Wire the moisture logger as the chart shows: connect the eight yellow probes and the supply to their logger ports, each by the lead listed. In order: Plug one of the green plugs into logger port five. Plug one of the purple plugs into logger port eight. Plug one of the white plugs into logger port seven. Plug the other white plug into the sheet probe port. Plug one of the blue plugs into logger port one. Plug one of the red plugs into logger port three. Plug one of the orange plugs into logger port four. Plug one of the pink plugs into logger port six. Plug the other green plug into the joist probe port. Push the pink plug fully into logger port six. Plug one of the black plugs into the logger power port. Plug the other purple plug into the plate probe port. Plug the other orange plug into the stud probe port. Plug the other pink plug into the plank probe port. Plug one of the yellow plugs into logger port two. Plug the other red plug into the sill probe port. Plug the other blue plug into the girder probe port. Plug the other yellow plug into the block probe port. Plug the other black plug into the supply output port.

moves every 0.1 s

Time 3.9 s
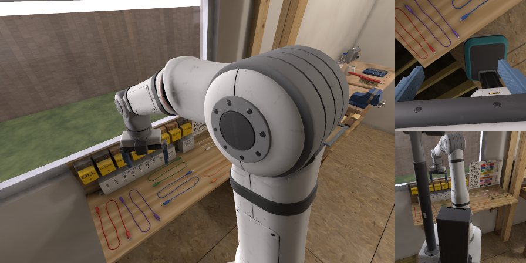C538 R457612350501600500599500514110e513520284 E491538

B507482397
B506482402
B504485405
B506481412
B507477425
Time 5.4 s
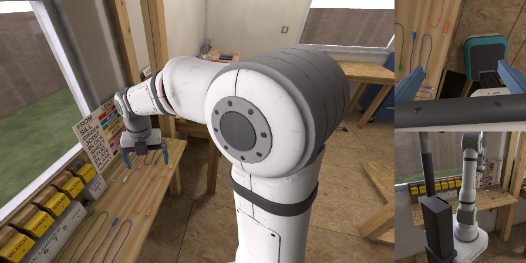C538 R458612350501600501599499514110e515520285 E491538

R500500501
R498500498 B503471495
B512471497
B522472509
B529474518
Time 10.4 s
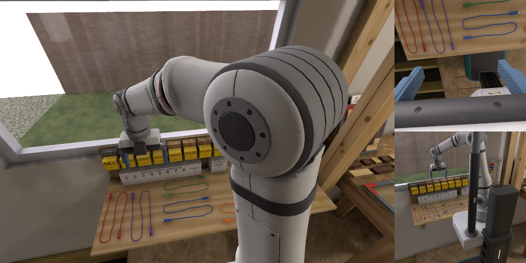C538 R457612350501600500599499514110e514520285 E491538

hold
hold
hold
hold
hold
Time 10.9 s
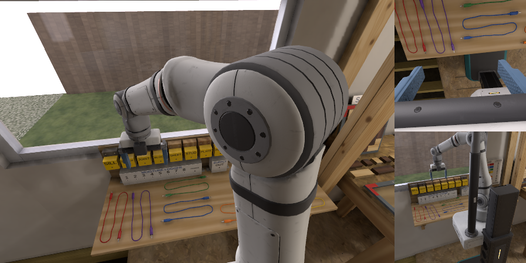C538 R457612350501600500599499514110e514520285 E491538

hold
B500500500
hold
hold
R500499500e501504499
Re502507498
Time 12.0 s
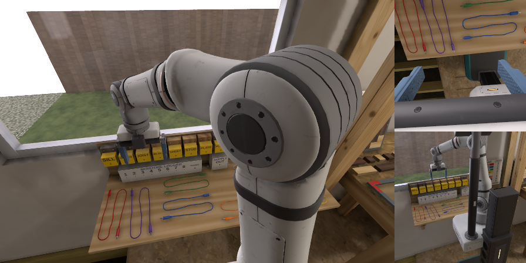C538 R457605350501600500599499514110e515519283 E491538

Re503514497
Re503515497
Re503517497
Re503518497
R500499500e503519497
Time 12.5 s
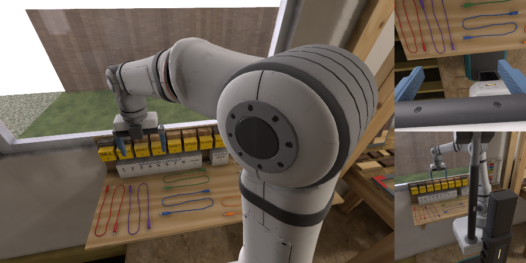C538 R457596350501600500599499514110e517518282 E491538

Re502519497
Re502520498
Re502521498
Re501521499
Re501521499
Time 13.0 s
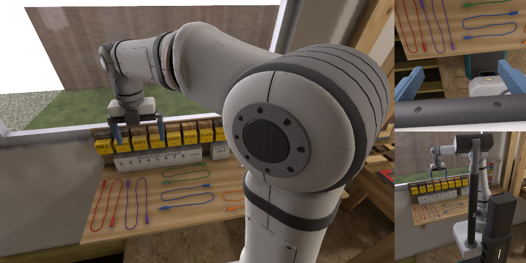C538 R457585350501600500599499514110e518518280 E491538

Re501521499
Re500521500
Re500521500
Re499521501
Re499521501
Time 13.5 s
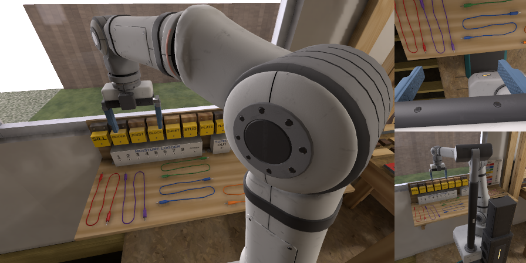C538 R457573350501600500599499514110e518518280 E491538

Re499521501
Re498521502
Re498521502
Re498521502
Re497521503
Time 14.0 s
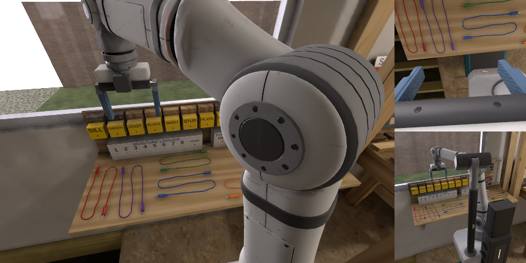C538 R457562350501600500599499514110e517518281 E491538

R500500500500499500500e497521503
Re497521504
Re496522504
Re496523505
Re495523505
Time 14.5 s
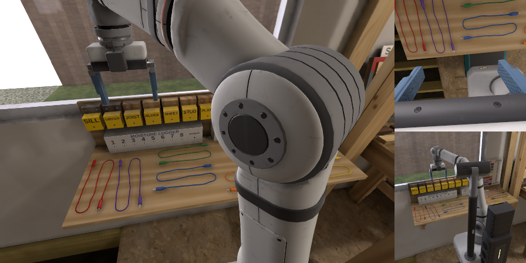C538 R457551350501600500599499515110e516519283 E491538

R500501500e495521505
Re496517505
Re496514504
Re497512503
Re497510503
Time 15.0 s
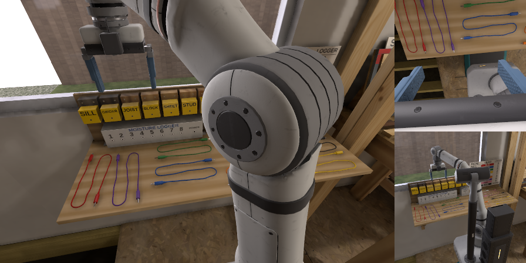C538 R457544350501600500599499515110e514520285 E491538

hold
Re498507502
hold
R500501500
hold
hold
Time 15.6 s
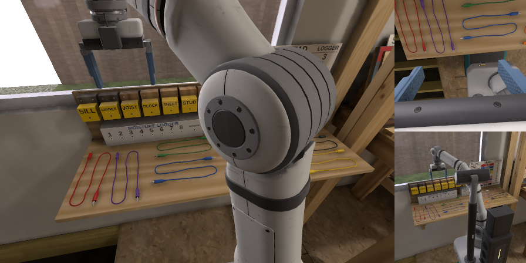C538 R457542350501600500599499515110e513521286 E491538

R496509501504500501500
R491520502508500501500
R488529503513500502500
R486537506517500503500
R485543506521500504500
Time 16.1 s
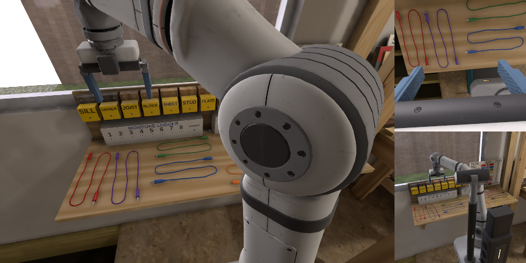C538 R452553352499598518599499514110e518519279 E491538

R483548506523499504500
R484550507524499504500
R486549507524500505500
R487544506521500505500
R489537504517499504500
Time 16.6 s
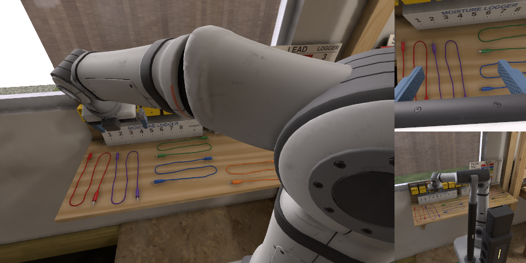C538 R444579356492582556599499515110e525518271 E491538

R493522502510499502500
hold
R500500500
hold
R501501501500499500460
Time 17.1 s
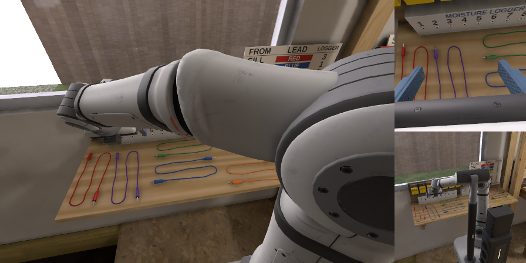C538 R443584356490577563599500516110e525518270 E491538

R506504506500492500460
R512507511499485500460
R516509513497479500460
R517509514497476499460
R518509514498476499460
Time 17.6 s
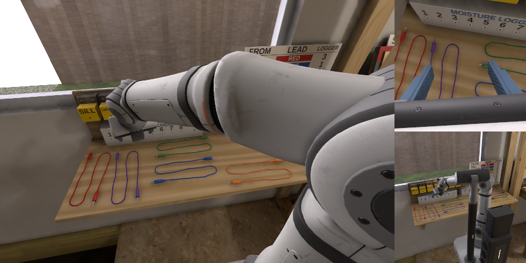C538 R450589362471580553588500547076e530518267 E491538

R517509513499477499460
R517509513499477498460
R517510514499477498460
R518511514499476498466
R518512512499475498500
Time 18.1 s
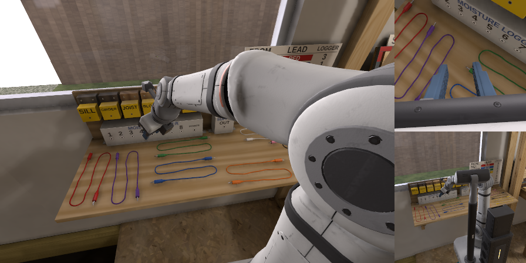C538 R459594369454582535560500580031e528518270 E491538

R518513512499474498500
R518514512499475498500
R517516512499475497500
R516518511500475497500
R514521509500475497500
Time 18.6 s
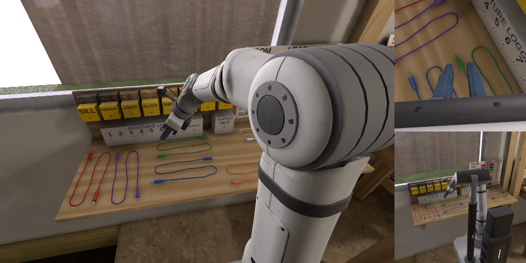C538 R469603375447585509518500598019e524519284 E491538

R512523507500475497500
R506524504500477497500
R500524501500481498500
R498516499501488499500
R499507500501495499500
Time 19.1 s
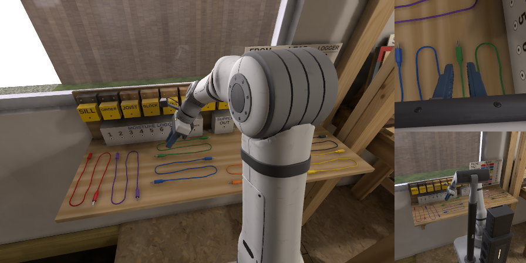C538 R471613376450586492485500599019e521523299 E491538

hold
hold
R495510499500499500500
R489520497
R486526497500498500500
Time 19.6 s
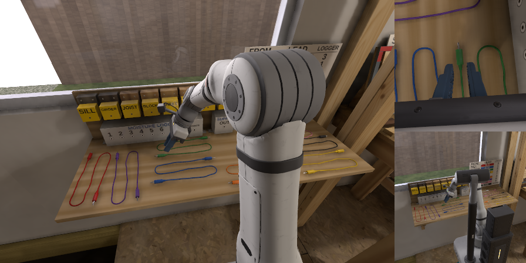C538 R467619375451587492483500599019e520524301 E491538

R487524496
R489520497
R492514498
R496507499
R499502500
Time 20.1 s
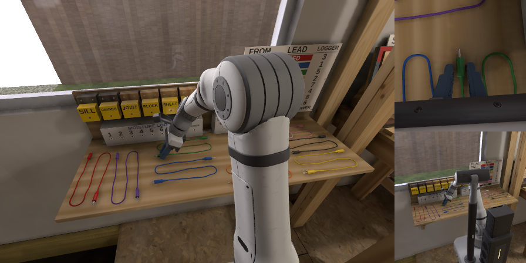C538 R463627375451587491482500598019e517526305 E491538

hold
hold
R500500500500500500480
hold
hold
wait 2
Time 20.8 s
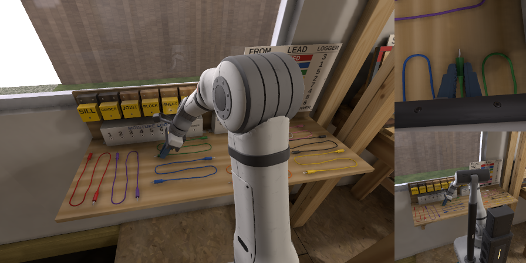C538 R463627374451587491482500598010e517526305 E491538

hold
R500496500500501500500
R502487501500503500500
R503482502500508500500
R502484502500516500500
R499487503500523500500
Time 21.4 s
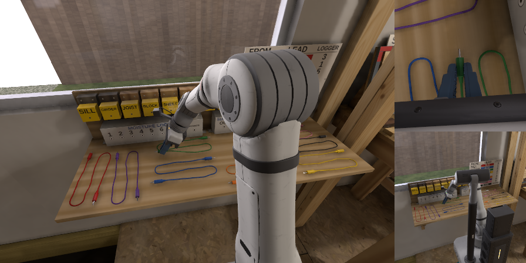C538 R464621375450587497495500600010e518524300 E491538

R497487503500525500500
R494489503500524500500
R492491503500524500500
R491493503500524500500
R490494503500525500500
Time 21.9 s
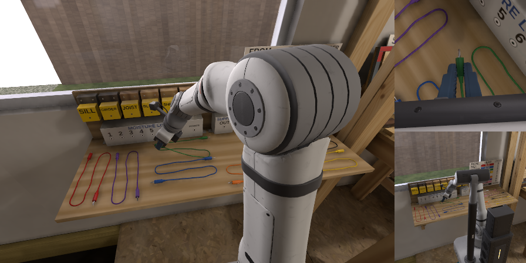C538 R461616377454587520539500592010e520521290 E491538

R490496503500525500500
R489498504500524500500
R489499505500524501500
R490501506500525501500
R491502506500525500500
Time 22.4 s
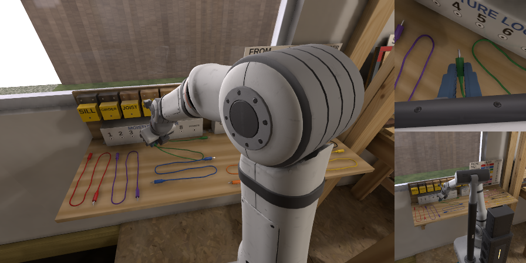C538 R455615380467586538576500565010e517520287 E491538

R492504508499525500500
R494505509499525500500
R497505510500525500500
R499505512500522500500
R499503514500518500500
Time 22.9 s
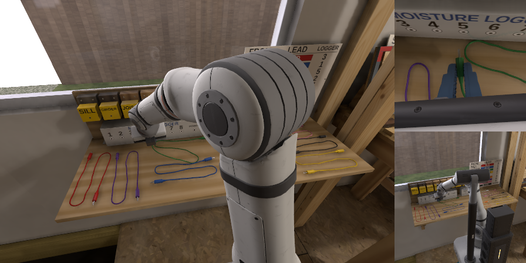C538 R453617385487587548596500527010e511522292 E491538

R500501512500512500500
hold
hold
hold
hold
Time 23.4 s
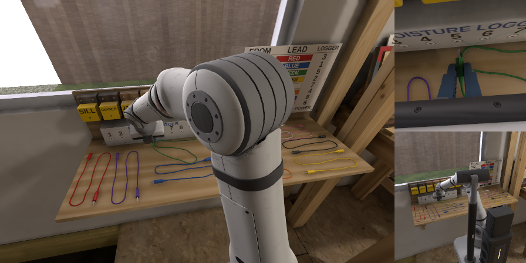C538 R452617388492587550599500516010e508523294 E491538

R498501503
R497503507
R498503508
R499501506
R499499505
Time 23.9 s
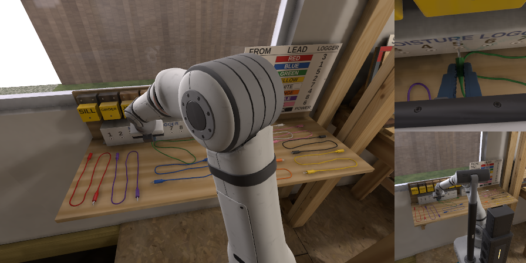C538 R451618391492587549599500516010e507524296 E491538

R499499506
hold
hold
hold
R499501505
R498502509
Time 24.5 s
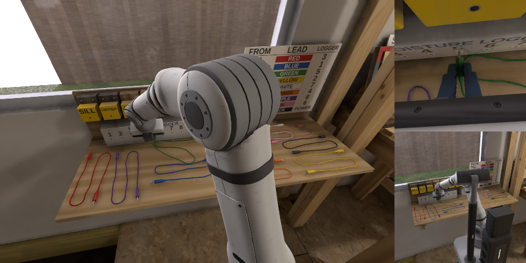C538 R451618392492587549599499516010e506525298 E491538

R497502512
R498502512
R498503511
hold
hold
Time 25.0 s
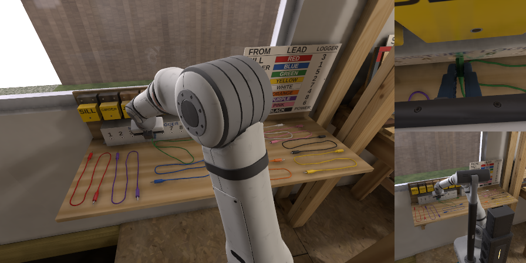C538 R451618395492587548599499516010e505526300 E491538

R499501503
R500500499
R500500498
hold
hold
R500500498500500500510
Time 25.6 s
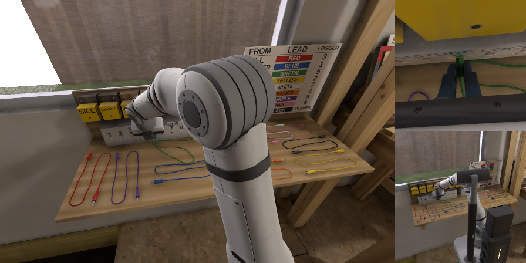C538 R451618394492586550599499516010e506526299 E491538

hold
hold
hold
hold
hold
R500496497
